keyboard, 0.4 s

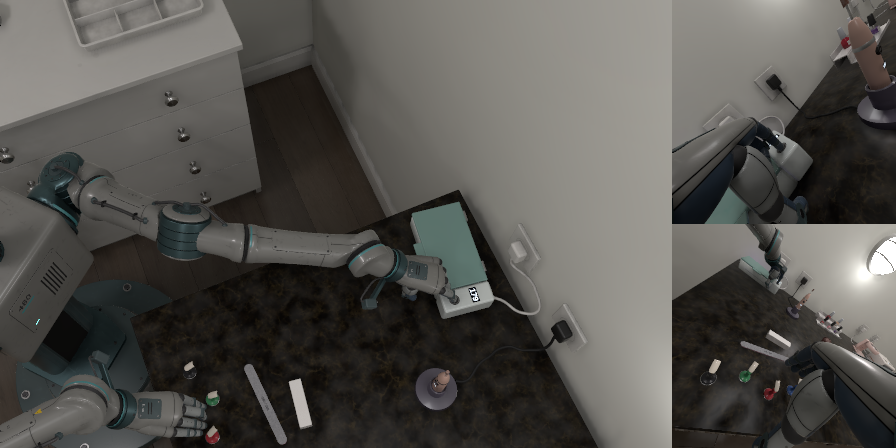R -287 1436 233, 0 100 0, 100 0 5, 93, tips 15 -10 122, 21 103 119, 4 105 123, -13 105 119, -28 102 98. L 218 1515 480, 26 96 -5, -96 26 12, 43, tips 15 -5 121, 16 -90 121, 7 -36 86, -8 -31 78, -18 -32 70. Camera 1571, 1 92 39, 100 -1 0

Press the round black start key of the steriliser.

L> a7 r36 x1 index -1 -1 0
